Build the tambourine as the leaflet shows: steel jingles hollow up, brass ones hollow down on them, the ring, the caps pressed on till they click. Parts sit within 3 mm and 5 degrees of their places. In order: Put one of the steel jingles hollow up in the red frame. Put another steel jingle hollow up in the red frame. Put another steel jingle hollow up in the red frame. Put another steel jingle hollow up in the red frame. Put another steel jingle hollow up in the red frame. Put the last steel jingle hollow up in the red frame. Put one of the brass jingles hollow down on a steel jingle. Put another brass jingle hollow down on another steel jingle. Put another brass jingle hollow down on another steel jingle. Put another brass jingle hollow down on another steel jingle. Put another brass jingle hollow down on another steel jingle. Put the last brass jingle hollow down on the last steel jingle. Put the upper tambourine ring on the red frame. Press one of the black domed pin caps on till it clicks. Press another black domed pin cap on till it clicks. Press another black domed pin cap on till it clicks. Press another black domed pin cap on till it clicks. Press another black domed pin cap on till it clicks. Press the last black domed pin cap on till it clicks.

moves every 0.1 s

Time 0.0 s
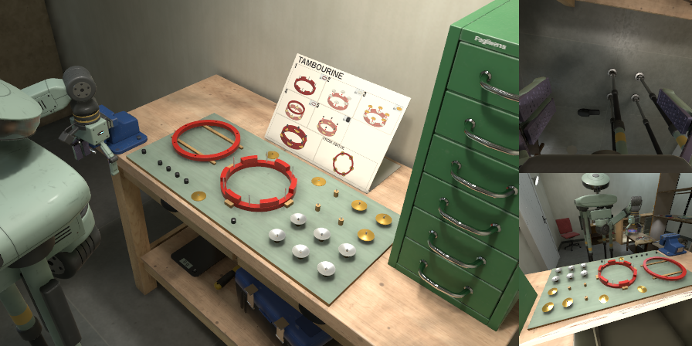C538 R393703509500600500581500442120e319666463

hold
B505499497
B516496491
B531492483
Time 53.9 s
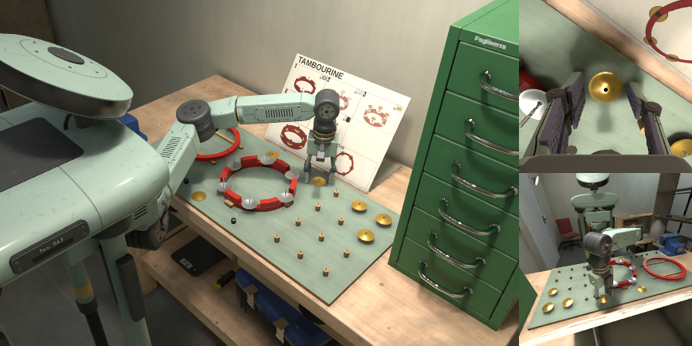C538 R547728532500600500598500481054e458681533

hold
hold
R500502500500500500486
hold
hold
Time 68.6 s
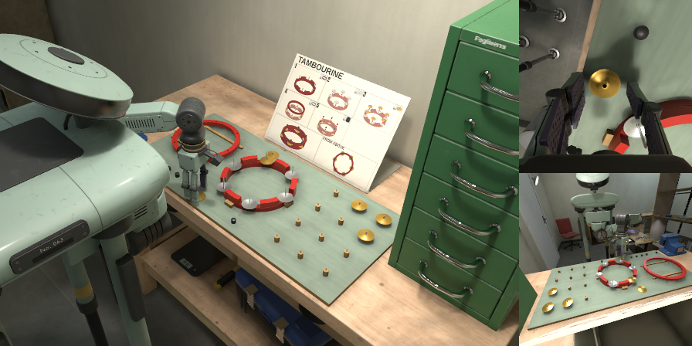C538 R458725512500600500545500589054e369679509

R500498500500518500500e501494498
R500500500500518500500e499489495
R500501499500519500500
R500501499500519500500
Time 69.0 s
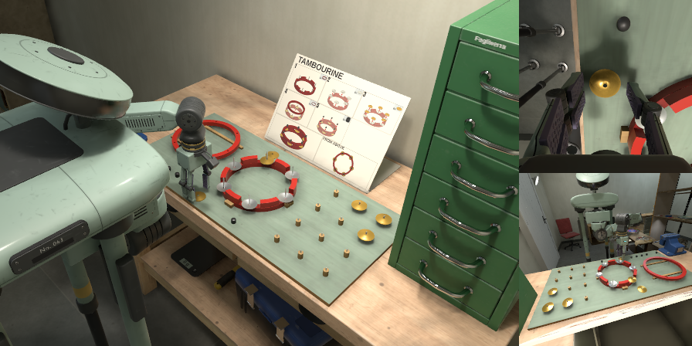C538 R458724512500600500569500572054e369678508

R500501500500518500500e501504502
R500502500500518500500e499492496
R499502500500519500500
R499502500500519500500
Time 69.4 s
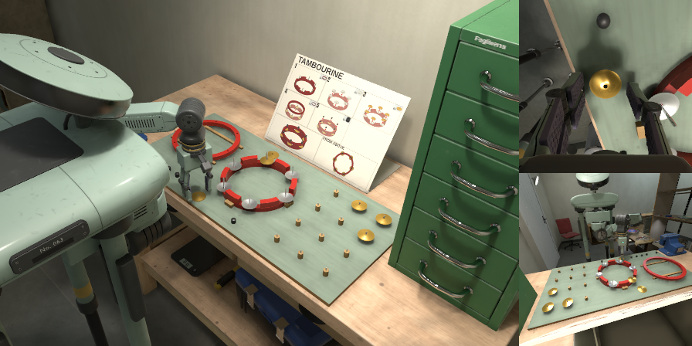C538 R458725512500600500587500550054e369679508

R500502500500519500500e503508504
R501501500500519500500
R500501500500518500500e499494497
R500502500500518500500e498490495
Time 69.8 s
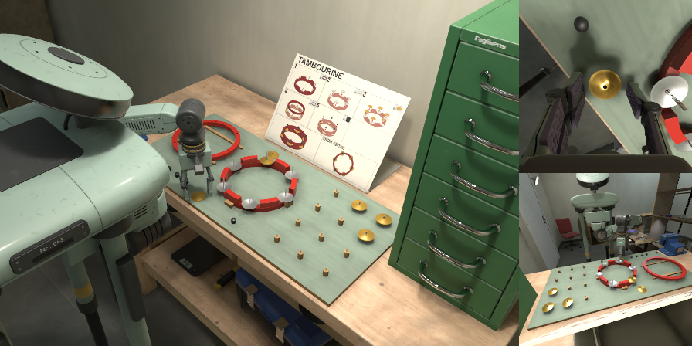C538 R458726512500600500597500523054e369680509

R500502500500519500500
R500502500500518500500
R500502500500517500500
R500503500500515500500e500498499
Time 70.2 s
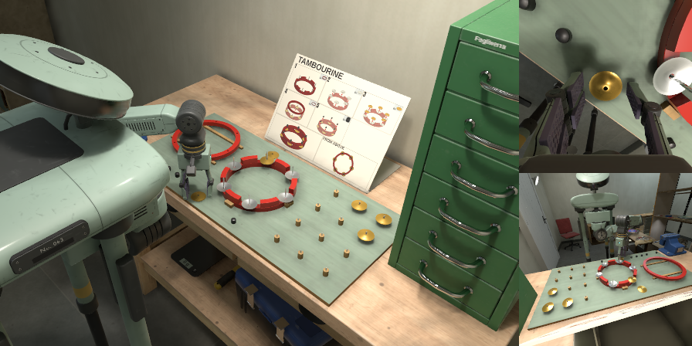C538 R458727512500600500600500495054e369683510

R500504500501509500500e499489495
R500504500e498488494
R500503500500500500500
hold
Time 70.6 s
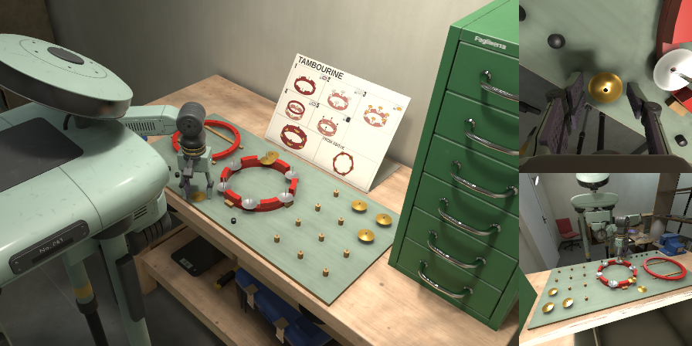C538 R458728512500600500599500487054e369678508

hold
R500502500500499500490
R500502500500499500490
R500502500500500500490
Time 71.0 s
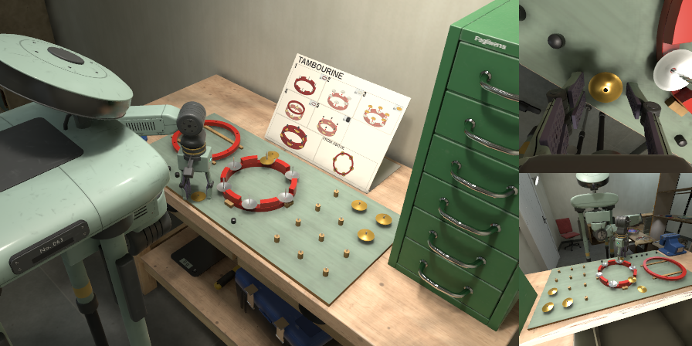C538 R458728512500600500599500487050e369678508

R500502500500500500490
R500503500500500500493
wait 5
R500502500
R500500500
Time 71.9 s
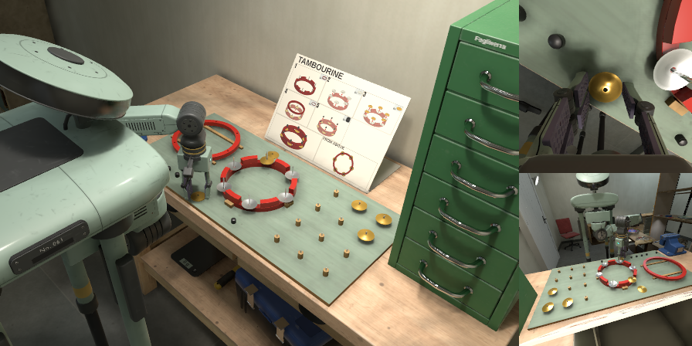C538 R458727512500600500599500486042e369678508

R500496500
R500493500
R500495500
hold
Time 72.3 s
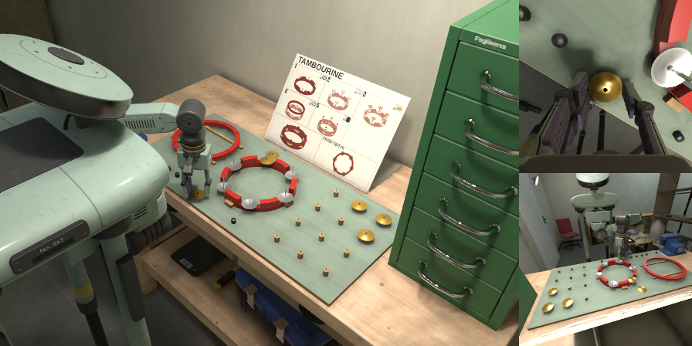C538 R458726512500600500599500487042e369677508

hold
R501491500500495500500
R502482500500490500500
R505479498500486500500
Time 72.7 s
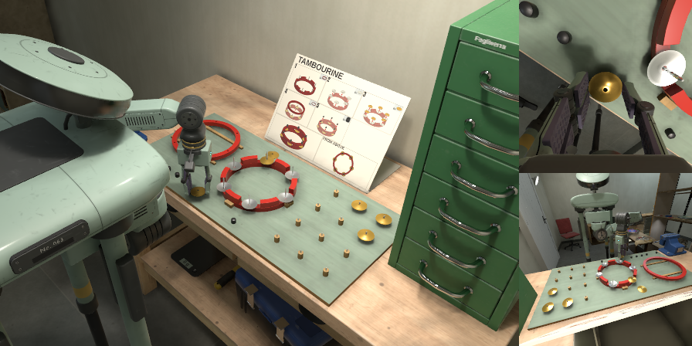C538 R459722512500600500600500494042e369674507

R508480497500483500500
R511483496500482500500
R514486495500482499500
R516489494500482499500
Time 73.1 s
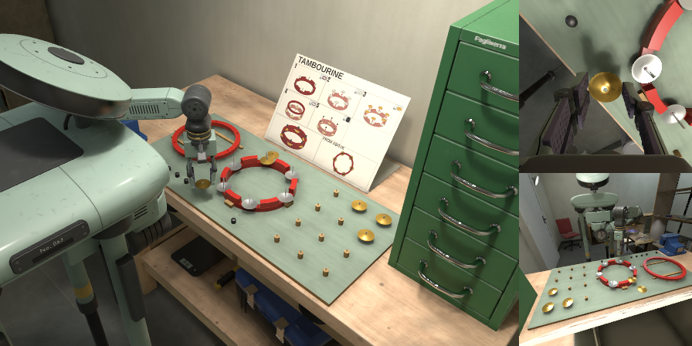C538 R463714510500600501598500521042e374665507

R517491494499481500500e516489509
R517494494499481500500e518498515
R517496494500482500500e519501516
R517497494500482500500e519499514
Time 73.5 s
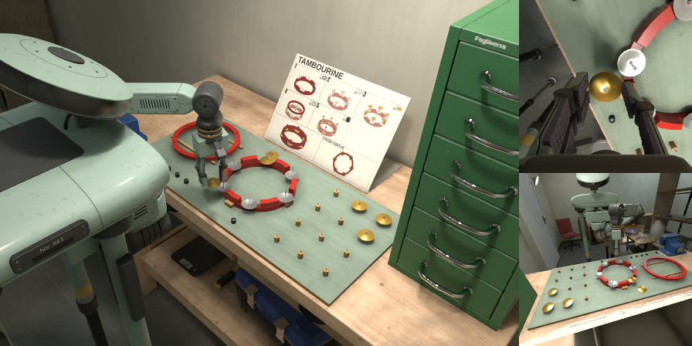C538 R471711508500600500588500548042e381661512

R518497494500481499500e520501514
R518499494500482499500e518501513
R518500493500482500500e521502514
R518500493500481500500e521496510
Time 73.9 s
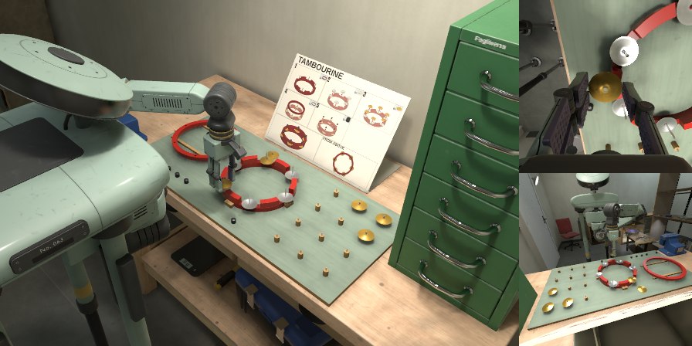C538 R479710505500600500571500570042e390661518

R519500493500481500500e520496510
R519500493500482499500e522498510
R520500493500482499500e523503512
R520500493500482500500e525502511
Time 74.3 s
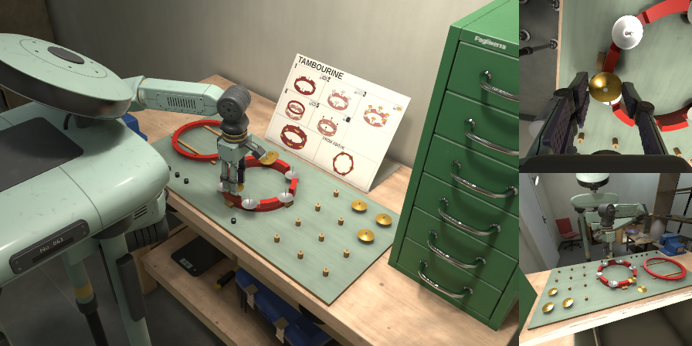C538 R487710502500600500548500588042e400660523

R520502493500482500500e525502510
R518505493500484499500e523506510
R514507495500487499500e516503506
R508504498500493500500e509499502
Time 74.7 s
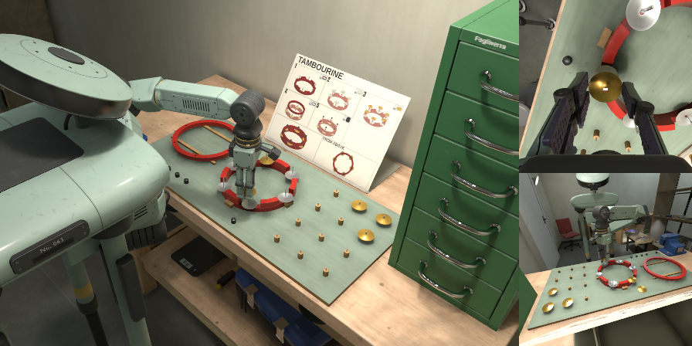C538 R495712499500600500526500597042e410661527

R502501499500498500500
hold
hold
R500502500
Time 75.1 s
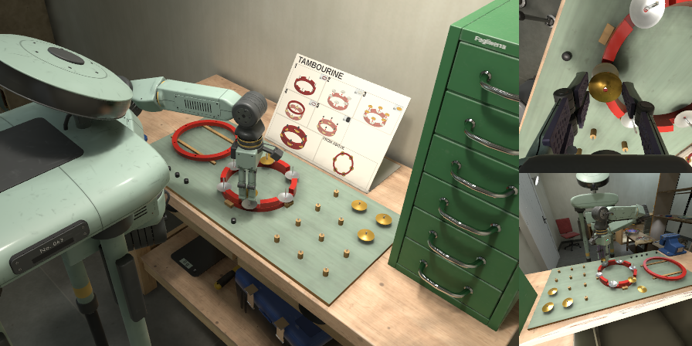C538 R496712499500600500524500597042e411661527

R499504500
R499505500
R499508500
R500512500
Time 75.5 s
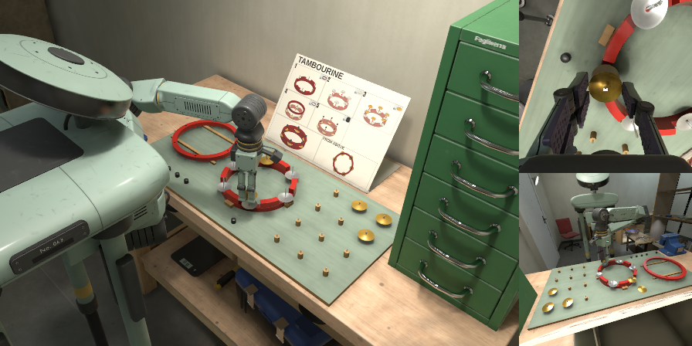C538 R496715499500600500524500597042e410662527

R500515500
R500514500
R500513500
R500509500
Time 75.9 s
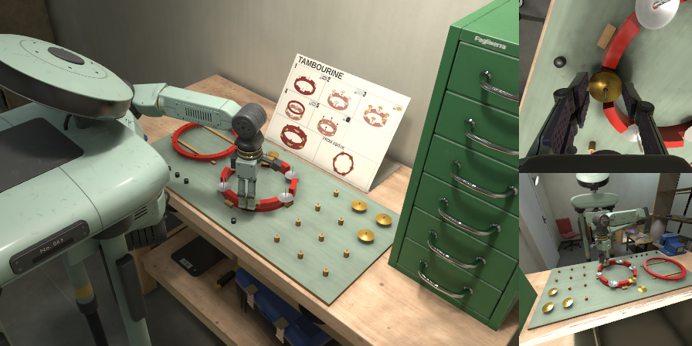C538 R496721499500600500524500597042e410664528

R500505500
R500502500
hold
hold
R500501500500500500512
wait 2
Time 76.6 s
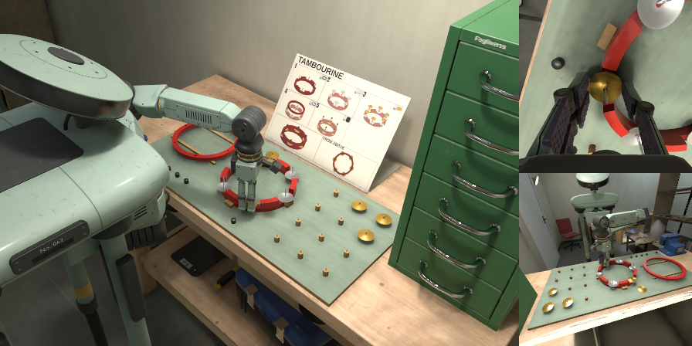C538 R496722499500600500524500597042e410665529

hold
hold
hold
hold
